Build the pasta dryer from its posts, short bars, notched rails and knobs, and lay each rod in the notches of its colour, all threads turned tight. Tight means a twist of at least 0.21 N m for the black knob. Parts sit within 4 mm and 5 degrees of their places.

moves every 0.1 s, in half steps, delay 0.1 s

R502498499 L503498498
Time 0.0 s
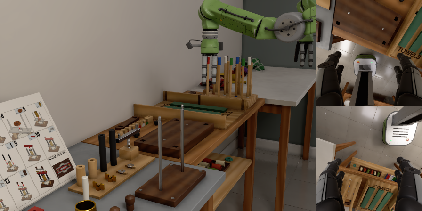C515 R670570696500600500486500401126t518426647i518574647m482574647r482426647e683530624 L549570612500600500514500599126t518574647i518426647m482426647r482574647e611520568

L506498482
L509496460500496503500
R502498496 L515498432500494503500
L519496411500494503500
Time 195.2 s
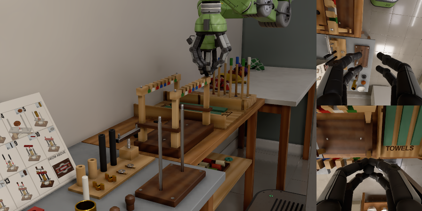C515 R549568635501600501557499582000t519491645i518505645m482506645r482493645e610499682 L540545539501600500591499459034t518525646i518475646m482475646r482525646e588501598

R508498504501610502500t500513494i500482490m500480490r500520490
R505498503500610500500t500510495i500486493m500485493r500515492
R505496503500610503500t499508497i500489495m500488495r500513494
R505496503500610503500t499506498i500491497m500490496r500510496
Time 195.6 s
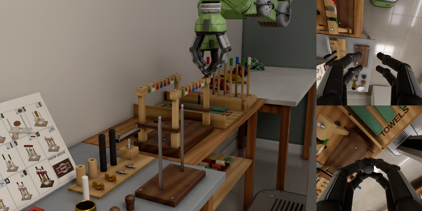C515 R549568635501600501599499517000t519493645i518504644m482505645r482494645e611500682 L540545539500600500591499459034t518525646i518475646m482475646r482525646e588501598

R507498502501612502500t499505498i500493497m500492496r500509496
R507498505500612500500t500504498i500495497m500494497r500507497
R507498505500610500500t500502499i500497498m500496498r500504498
R507498505500610503500t500501499i500499499m500498499r500503499
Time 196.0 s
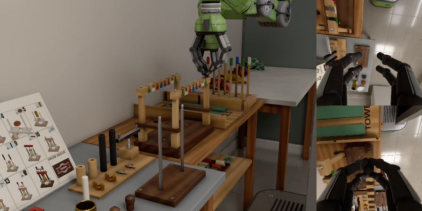C515 R549569635500600501580500440000t519492645i518505645m482506645r482494645e611500682 L540545539500600500591499459034t518525646i518475646m482475646r482525646e588501598

R508498504500610503500t499501500i500499500r500502499
R508498504500610500500
R505498503500610500500t499502500i500498500m500496499r500504499
R505498503501610502500i500498499m500497499r500503499
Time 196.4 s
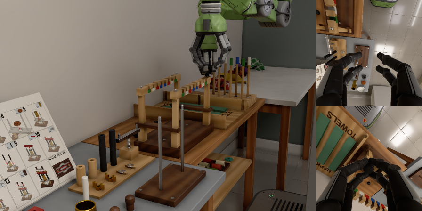C515 R550568635501600501513501401000t519492646i518505645m482506645r482493645e611501683 L540545539500600500591499459034t518525646i518475646m482475646r482525646e588501598

R505498503500610503500t500501499i500499499m500498499r500502499
R505498503500610503500i500501500m500499500r500501500
R507498505500610503500t500499500m500499500r500500499
R507498505500610500500t500500501
